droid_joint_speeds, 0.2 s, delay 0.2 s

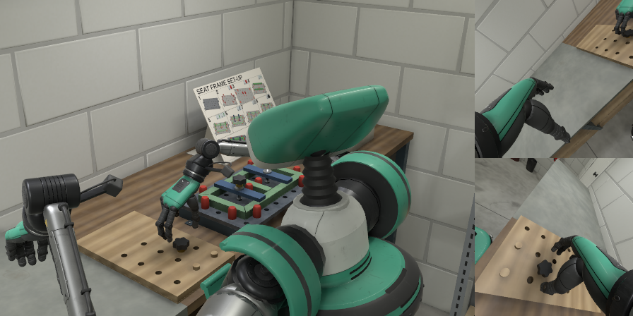R joints 87 49 -72 104 100 -67 -28, 490 -77 85, 0 0 -100, 19 98 -1, 73, tips 15 2 125, 24 90 125, 6 91 125, -10 41 66, -22 39 59. L joints 124 104 -72 124 104 -90 10, 359 382 270, 0 0 -100, -97 24 0, 96, tips 15 12 123, 21 -106 124, 4 -106 125, -13 -107 122, -28 -104 102. Torso joints 204. Base. Camera -336 800 804, 55 -74 -40, -80 -60 1

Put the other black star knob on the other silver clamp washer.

[-0.10, -0.01, -0.01, -0.04, 0.00, 0.04, -0.26, 0.37, -0.002, 0.042, 0.000, 0.000, -0.050, 0.000, 0.000, -0.046, 0.000, 0.000, 0.000, 0.000, 0.000, 0.000, 0.000, 0.00, 0.00, 0.00, 0.00, 0.00, 0.00, 0.00, 0.00, 0.000, 0.000, 0.000, 0.000, 0.000, 0.000, 0.000, 0.000, 0.000, 0.000, 0.000, 0.000, 0.000, 0.000, 0.000, 0.000, 0.000, 0.000, 0.00]
